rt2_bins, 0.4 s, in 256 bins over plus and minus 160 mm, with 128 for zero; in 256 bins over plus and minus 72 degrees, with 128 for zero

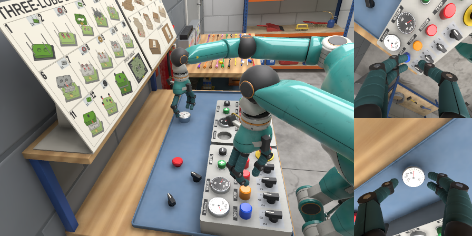R 655 -121 878, 0 -1 -100, -50 -86 1, 61, tips 0 -40 145, 12 39 147, -12 39 146. L 410 339 988, 0 0 -100, -79 -62 0, 21, tips 0 20 145, 12 -18 147, -12 -19 147. Base. Camera 460 786 1435, 20 -82 -54, -98 -19 -8

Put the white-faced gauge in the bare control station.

0 128 128 113 128 128 128 139 128 131 128 128 125 128 128 125 128 128 128 128 128 128 128 212 128 128 128 128 128 128 128 128 128 128 128 128
